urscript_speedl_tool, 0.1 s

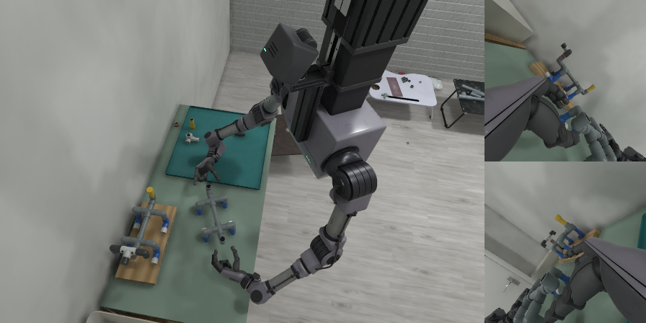R -131 1323 806, 29 1 -96, -96 0 -29, 70, tips 15 -11 123, 26 104 125, 5 43 74, -11 40 66, -27 37 59. L -35 1323 465, -26 0 97, 97 -3 26, 55, tips 15 -11 125, 24 -82 125, 5 -82 125, -11 -40 66, -27 -38 59. Base. Camera 1428, 2 82 57, 100 -3 0

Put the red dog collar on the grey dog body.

speedl(in_tool([-0.003, -0.013, -0.016, 0.32, -0.12, 0.32]), a=5) # right
rq_move(100) # right
set_thumb([0.001, 0.037, 0.002]) # right
set_index([-0.001, -0.035, 0.002]) # right
set_middle([0.000, 0.000, 0.000]) # right
set_ring([0.000, 0.000, 0.000]) # right
set_little([0.000, 0.000, 0.000]) # right
speedl(in_tool([0.014, 0.000, 0.010, -0.20, -0.26, 0.14]), a=5) # left
rq_move(108) # left
set_thumb([0.000, 0.000, 0.000]) # left
set_index([0.000, 0.000, 0.000]) # left
set_middle([0.000, 0.000, 0.000]) # left
set_ring([0.000, 0.000, 0.000]) # left
set_little([0.000, 0.000, 0.000]) # left
set_base([0.000, 0.000, 0.00])
